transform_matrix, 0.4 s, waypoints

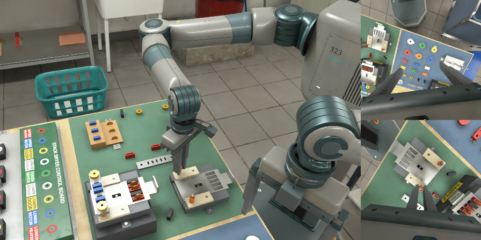R 549 -262 70, 0 0 -100, 100 6 0, 15. L 682 92 294, 0 0 -100, 0 100 0, 128. Base. Camera 1069 154 845, -58 -48 -66, -67 74 5
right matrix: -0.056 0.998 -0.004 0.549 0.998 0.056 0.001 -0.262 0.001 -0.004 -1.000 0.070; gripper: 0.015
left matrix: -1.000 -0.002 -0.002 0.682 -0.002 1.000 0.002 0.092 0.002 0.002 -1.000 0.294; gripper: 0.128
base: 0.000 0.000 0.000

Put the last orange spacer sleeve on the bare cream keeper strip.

right matrix: -0.056 0.998 -0.002 0.549 0.998 0.056 0.001 -0.261 0.002 -0.002 -1.000 0.058; gripper: 0.000
left matrix: -1.000 -0.002 -0.002 0.682 -0.002 1.000 0.001 0.092 0.002 0.001 -1.000 0.294
